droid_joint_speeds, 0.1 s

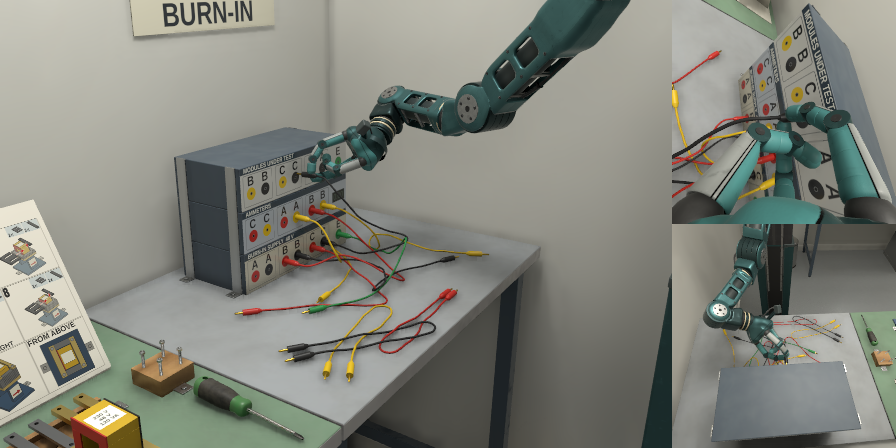R joints 21 39 51 55 -113 -10, 627 12 1073, 57 69 -44, 82 -49 29, 19, tips 0 29 106, 10 6 149, -11 7 150. Torso joints 836. Base. Camera -183 1079 1441, 55 -77 -34, -82 -58 -1

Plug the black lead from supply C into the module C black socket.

[-0.02, 0.12, -0.40, -0.09, 0.14, -0.17, 0.87, 0.000, 0.000, 0.000, 0.000, 0.000, 0.000, 0.000, 0.000, 0.000, 0.000, 0.000, 0.000, 0.00]
